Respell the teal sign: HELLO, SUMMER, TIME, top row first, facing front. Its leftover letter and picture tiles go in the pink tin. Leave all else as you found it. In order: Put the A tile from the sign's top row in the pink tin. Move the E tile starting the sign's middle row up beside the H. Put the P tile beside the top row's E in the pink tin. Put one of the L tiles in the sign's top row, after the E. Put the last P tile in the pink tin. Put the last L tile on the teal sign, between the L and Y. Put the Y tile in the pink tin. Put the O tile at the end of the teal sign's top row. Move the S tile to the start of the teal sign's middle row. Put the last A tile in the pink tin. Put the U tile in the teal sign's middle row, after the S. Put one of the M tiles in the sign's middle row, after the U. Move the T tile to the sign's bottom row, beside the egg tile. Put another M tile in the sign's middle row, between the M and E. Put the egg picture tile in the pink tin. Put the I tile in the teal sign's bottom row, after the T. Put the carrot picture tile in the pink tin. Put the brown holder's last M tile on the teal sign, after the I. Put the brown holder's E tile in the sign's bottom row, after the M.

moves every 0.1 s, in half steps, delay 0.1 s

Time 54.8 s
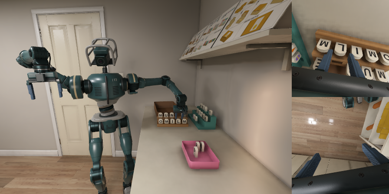C512 R375533416500600500595500532110e318482465 L572607522502591542400500506041e548530564

L499514507
L501530515
L500536518
L499534516
L502524513
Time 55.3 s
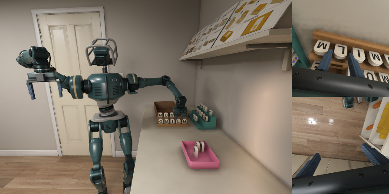C512 R375533416500600500595500532110e318482465 L572613525502591542400500506041e548530564

L502514508
hold
L500504500500498500484
L500502500
hold
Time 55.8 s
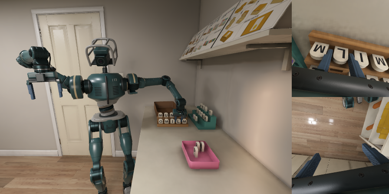C512 R375533416500600500595500532110e318482465 L573616527502591542400500505038e549530564

hold
L500498500
L500490500
L499480498
L500466500
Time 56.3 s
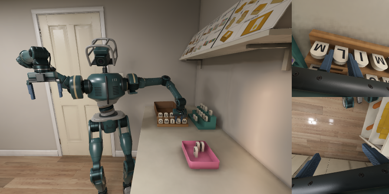C512 R375533416500600500595500532110e318482465 L572615527502591542400500505035e548529564

L500454500502502499500
L498442496500512500500
L502436495500522500500
L519438497501534502500
L538442501501546502500
